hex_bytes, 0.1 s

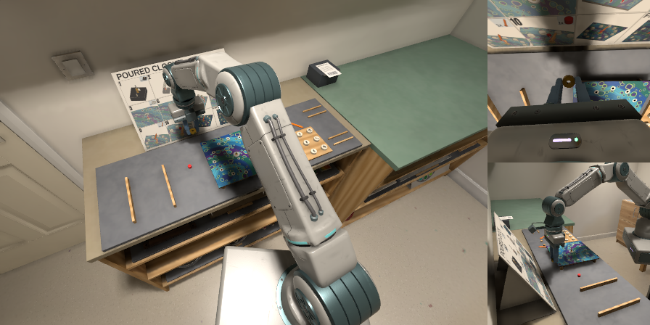R -193 595 596, 0 100 0, 88 0 47, 24. Base. Camera 697, 0 80 60, 100 0 0

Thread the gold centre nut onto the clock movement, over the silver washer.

76C84B7FD7F8809626DB7800800800
